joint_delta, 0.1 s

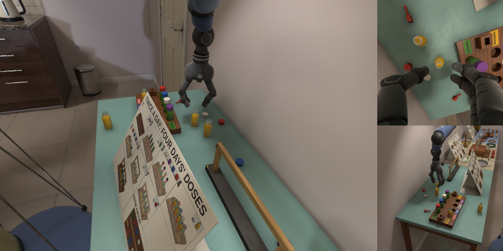R joints 104 29 -124 96 -62 9 19, 803 -176 131, -1 1 -100, -72 69 1, 51, tips 0 -37 176, 15 36 178, -15 36 178. Torso joints 759. Camera 337 -680 543, 51 59 -62, 79 -62 6

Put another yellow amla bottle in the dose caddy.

R497502498499502495498501t500500500i500500500m500500500
